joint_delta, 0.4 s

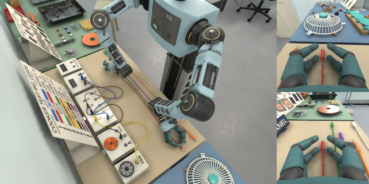R joints 76 8 -144 97 75 -103 -78, 300 -277 27, 6 -91 -42, -100 -6 -1, 20, tips 18 -18 131, 19 18 131, -19 18 131, -19 -19 131. L joints 70 41 -138 107 -131 108 95, 268 411 28, -4 91 -42, 100 4 0, 20, tips 19 18 131, 19 -18 131, -19 -19 131, -19 18 131. Torso joints 785. Base. Camera 663 572 912, -36 -48 -80, -83 55 4

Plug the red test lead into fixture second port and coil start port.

R503509492504494508499501t500500500i500501500m500500501r500500500 L503509494499492492495499t500500500m500499500r500501500 B500500500
